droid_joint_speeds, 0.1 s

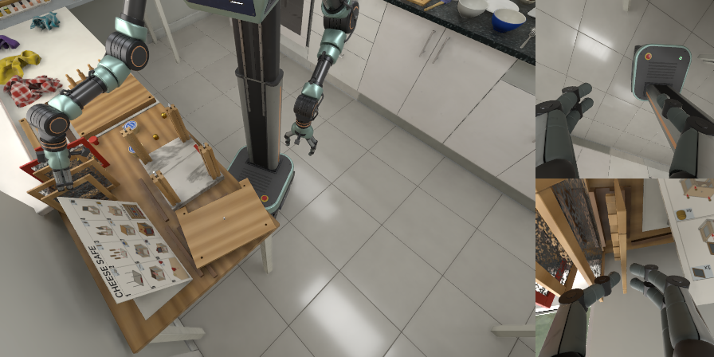R joints 33 7 60 -1 -66 -63, 687 -333 1008, 44 -14 -89, 47 88 9, 12, tips 0 -15 144, 12 15 145, -12 15 146. L joints -48 12 108 10 -59 94, 114 289 830, 1 0 -100, 0 -100 0, 90, tips 0 54 145, 12 -53 147, -12 -53 147. Torso joints 933. Base. Camera 797 456 1734, -46 -22 -86, -40 92 -2

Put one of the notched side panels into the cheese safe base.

[0.00, 0.00, -0.10, 0.00, 0.11, 0.00, 0.92, 0.000, -0.092, 0.042, 0.000, 0.070, 0.025, 0.000, 0.068, 0.024, 0.00, 0.00, 0.00, 0.00, 0.00, 0.00, 0.29, 0.000, 0.000, 0.000, 0.000, 0.000, 0.000, 0.000, 0.000, 0.000, 0.000, 0.000, 0.000, 0.00]
